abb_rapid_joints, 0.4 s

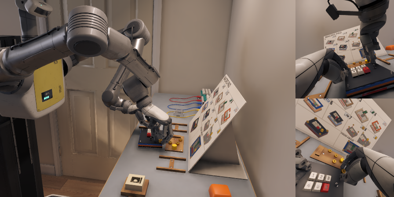R joints 110 39 -111 101 -112 61 -74, 616 -63 44, -1 0 -100, 98 -21 -1, 15, tips 16 35 134, 26 66 135, 6 67 135, -11 44 71. L joints 111 24 -126 128 -163 92 -9, 575 47 36, 57 -29 -77, -82 -21 -53, 0, tips 19 -51 130, 25 -62 135, 7 -63 134, -11 -45 64. Torso joints 648. Base. Camera 708 -917 481, -16 94 -30, 98 18 2
T_ROB_R: MoveAbsJ [109.5,39.3,-111.0,101.4,-111.6,60.8,-74.0], vmax, fine, tool0;
T_ROB_R: g_MoveTo 15.2;
T_ROB_R: Set_thumb [16.0,35.1,134.1];
T_ROB_R: Set_index [26.0,65.8,134.9];
T_ROB_R: Set_middle [6.5,67.1,134.9];
T_ROB_R: Set_ring [-10.9,43.5,70.9];
T_ROB_L: MoveAbsJ [110.9,24.2,-126.2,128.5,-163.0,91.8,-9.3], vmax, fine, tool0;
T_ROB_L: g_MoveTo 0.0;
T_ROB_L: Set_thumb [19.1,-51.5,129.8];
T_ROB_L: Set_index [25.2,-61.9,135.1];
T_ROB_L: Set_middle [7.4,-63.4,134.3];
T_ROB_L: Set_ring [-10.7,-44.7,64.4];
Set_torso [648.2];
Set_base [0.0,0.0,0.0];

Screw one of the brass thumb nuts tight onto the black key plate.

T_ROB_R: MoveAbsJ [107.9,45.6,-111.3,103.5,-115.1,45.0,-95.4], vmax, fine, tool0;
T_ROB_R: g_MoveTo 8.1;
T_ROB_R: Set_thumb [17.4,40.7,134.0];
T_ROB_R: Set_index [26.1,66.4,135.2];
T_ROB_R: Set_middle [6.4,65.7,135.1];
T_ROB_R: Set_ring [-11.3,43.4,70.5];
T_ROB_L: MoveAbsJ [110.3,24.1,-126.5,127.8,-163.2,90.9,-9.3], vmax, fine, tool0;
T_ROB_L: Set_thumb [16.7,-43.8,132.7];
T_ROB_L: Set_index [24.7,-59.3,134.3];
T_ROB_L: Set_middle [7.0,-59.9,134.1];
T_ROB_L: Set_ring [-10.7,-44.7,64.3];
Set_base [-0.1,0.0,0.0];
